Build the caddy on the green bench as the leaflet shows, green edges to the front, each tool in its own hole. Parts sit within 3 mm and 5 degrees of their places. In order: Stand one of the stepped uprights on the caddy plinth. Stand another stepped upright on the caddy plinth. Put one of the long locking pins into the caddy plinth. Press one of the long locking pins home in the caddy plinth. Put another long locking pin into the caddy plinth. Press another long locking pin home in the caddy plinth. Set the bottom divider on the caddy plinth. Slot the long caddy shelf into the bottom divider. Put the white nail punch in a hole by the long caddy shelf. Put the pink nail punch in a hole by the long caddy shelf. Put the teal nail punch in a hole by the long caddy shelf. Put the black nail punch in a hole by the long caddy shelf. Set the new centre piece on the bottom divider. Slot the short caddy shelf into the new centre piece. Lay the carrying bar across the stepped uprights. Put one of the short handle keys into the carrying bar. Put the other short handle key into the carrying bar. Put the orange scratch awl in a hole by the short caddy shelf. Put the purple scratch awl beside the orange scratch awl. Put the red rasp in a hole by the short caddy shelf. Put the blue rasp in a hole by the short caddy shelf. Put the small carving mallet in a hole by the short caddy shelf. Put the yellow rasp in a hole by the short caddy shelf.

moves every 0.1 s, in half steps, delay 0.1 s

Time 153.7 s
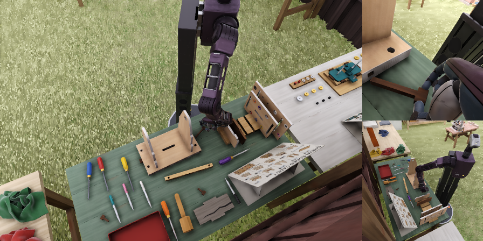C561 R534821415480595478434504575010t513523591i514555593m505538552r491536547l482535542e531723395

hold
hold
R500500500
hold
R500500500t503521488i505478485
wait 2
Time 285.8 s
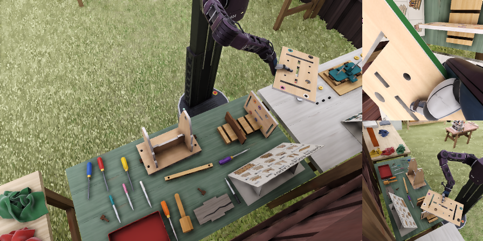C561 R627722436594501466491597477006t513527604i517546606m505545605r490542603l477541592e535664442

B504458439
Ri498478489m499490495r501492496l501500500 B505454433
B505451427
B505448423
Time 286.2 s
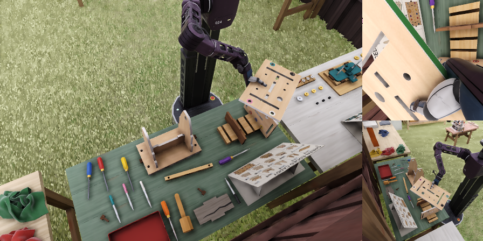C561 R585722413586500448487597480006t512526604i518546606m502544605r490542603l477541592e497664437

Ri497480490m502494497 B504446421
B504446421
B505447422
Rm501492495l500498499 B505450426
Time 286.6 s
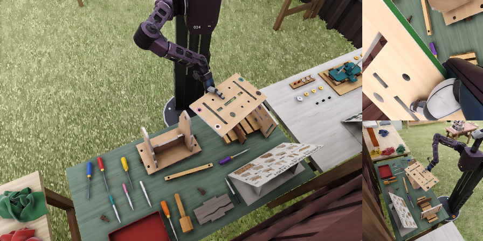C561 R531722398571500430483597483006t513526604i519546606m503545605r490543603l477542592e452664442

B504453430
B504458438
B504463446
B504469454
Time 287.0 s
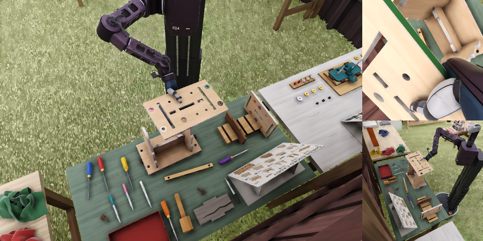C561 R482722396555500416480597487006t513526604i519546606m503544604r490543603l477541591e417664454

B503476465
B502484476
B501491487
hold
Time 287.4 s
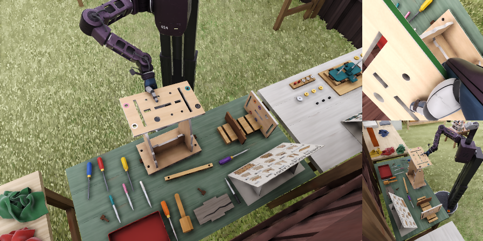C561 R467722397550500413479597488006t513526604i519546606m503544604r490543603l477541591e403664460

hold
hold
Rt501535482m501492496r501492495l502499500
hold
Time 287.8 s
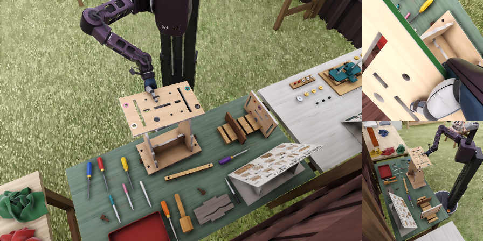C561 R468722397550500413479597489006t513526604i519546606m504545604r490543602l477541592e403664461

hold
hold
Rr500493496
hold
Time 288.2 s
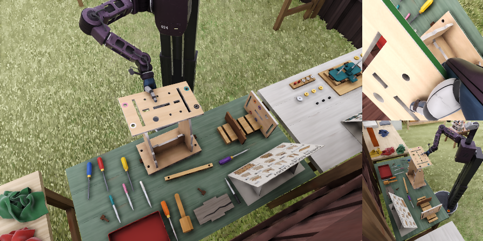C561 R468722397550500413479597489006t513526604i519545606m504545605r490543602l478541592e403664461

hold
hold
R503502504
R503516504e500518500
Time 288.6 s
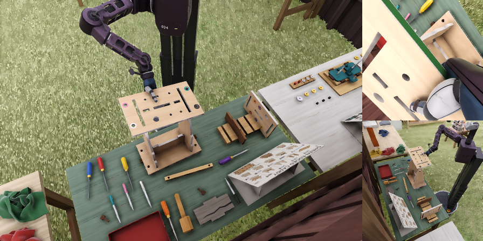C561 R468723397550500413479597488006t513526604i519545606m504545605r489543602l478541592e403664461

R504532502e500534500
R504544502e500546500
R504542502e499544502
R503532504t502535482i496479489l500498499e499536502
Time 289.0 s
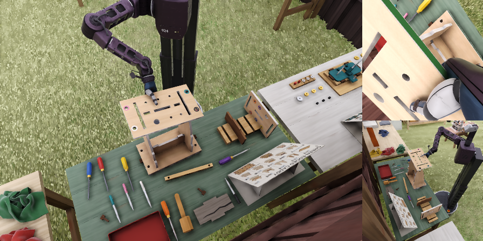C561 R468731397550500413479597489006t513526604i519546606m504545605r489543602l478541592e403672460

Re499518502
hold
R504496502
hold
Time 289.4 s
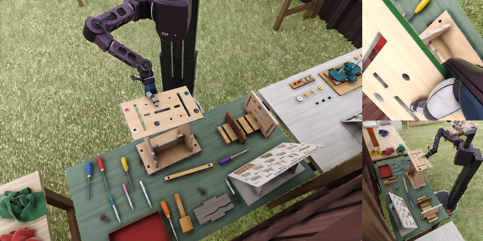C561 R468733397550500413479597488006t513526604i519546606m504545605r489543602l477541592e403674461

hold
R504500500
R519510485
R534520468498498499500
R541526458
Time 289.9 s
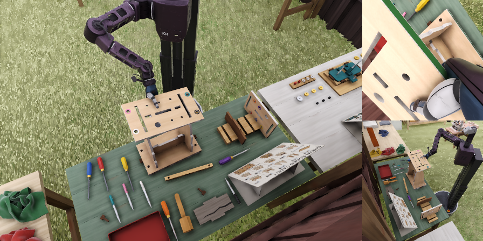C561 R471735394550500413479597488006t513526604i519546606m504545605r489543602l477541592e406676458

R539522462
R524514479
hold
hold
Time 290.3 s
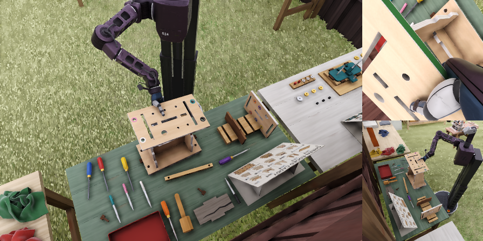C561 R476739388550500414479597488006t513526604i519546606m504545605r489543602l477541592e412679454

Ri497478488l502499499
hold
R504498500
hold
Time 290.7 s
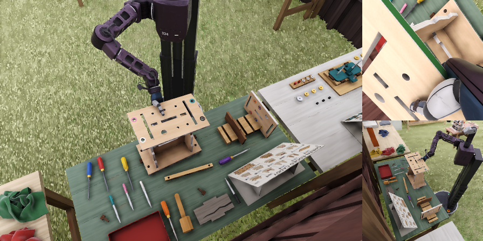C561 R475738388550500414479597488006t513527604i518546606m504545605r489542602l478541591e412679454

R497502501501498494500i498477488l500499500
R490508502502498487500
R487512500502498483500
R488512501501498485500
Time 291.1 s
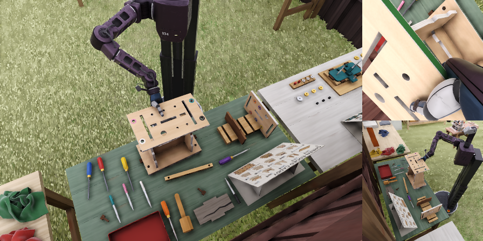C561 R474740388551498414486598489006t513527604i518546606m504545605r489543602l477541592e408682456

R493516501499498488500
R496520503499500493500
R501514503500500496500
hold
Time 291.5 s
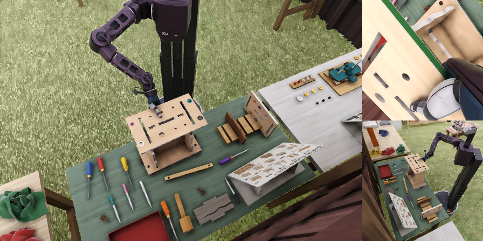C561 R472744388551495414492599489006t513527604i518546606m504545605r489543602l477541592e406687457

hold
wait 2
R503498504498502499500
R504502504
R504506504498502499500
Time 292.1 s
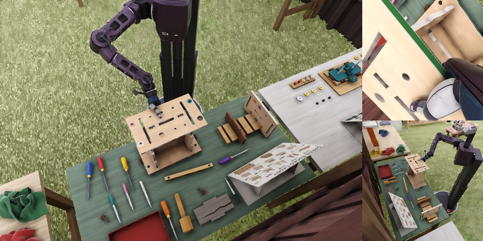C561 R472744388551495414492599489006t513527604i518546606m504545605r489542602l477541592e406688457

R503508504
R501508503
R501510503
R504510502
